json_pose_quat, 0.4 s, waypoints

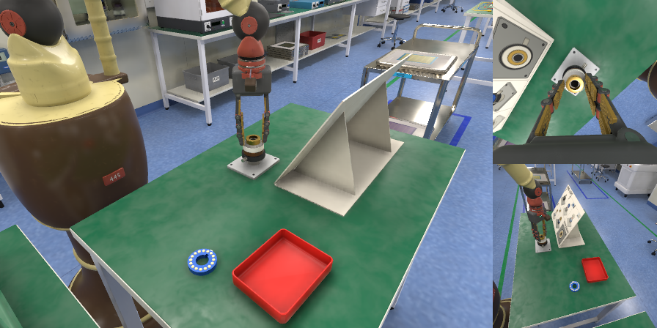R 457 283 97, 0 0 -100, -79 -62 0, 47. Camera 908 -298 486, -53 65 -55, 78 62 -3
{"arm": {"position": [0.457, 0.283, 0.097], "rotation": [0.000, -0.899, 0.438, 0.001], "gripper": 0.047}}

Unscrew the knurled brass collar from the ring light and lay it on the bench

{"arm": {"position": [0.456, 0.283, 0.097], "rotation": [0.000, -0.631, 0.776, 0.001]}}
